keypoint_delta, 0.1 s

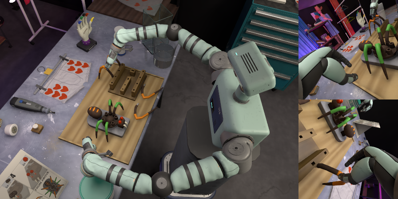R -191 1040 909, -34 93 12, -34 -1 -94, 12, tips 13 22 104, 13 57 106, 5 37 62. L -222 1049 431, 6 92 39, 60 28 -75, 12, tips 13 -22 104, 13 -57 106, 6 -37 62. Base. Camera 2173, 4 83 55, 100 -5 0

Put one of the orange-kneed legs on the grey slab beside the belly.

R495515502498499496501499504t500502500i500498500m500500500 L500500500503501497497498503t500500500i500500500m500500500 B500500500
